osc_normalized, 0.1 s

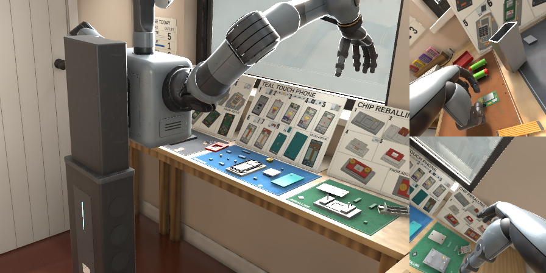R 466 -421 437, 1 0 -100, 100 0 1, 96, tips 17 -13 122, 29 106 123, 6 107 125, -18 107 121. L 454 655 26, 0 0 -100, -96 -29 -1, 9, tips 17 -28 108, 25 -64 109, 6 -44 75, -13 -40 67. Base. Camera -720 -1128 667, 63 70 -32, 75 -66 3

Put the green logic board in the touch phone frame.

[0.000, 0.000, 0.000, 0.000, 0.000, 0.000, -1.00, 0.000, 0.000, 0.000, 0.000, 0.000, 0.000, 0.000, 0.000, 0.000, 0.000, 0.000, 0.000, 0.005, -0.009, -0.033, 0.000, 0.000, 0.000, 0.81, 0.000, 0.000, 0.000, 0.000, 0.000, 0.000, 0.000, 0.000, 0.000, 0.000, 0.000, 0.000, 0.000, 0.000, 0.000]
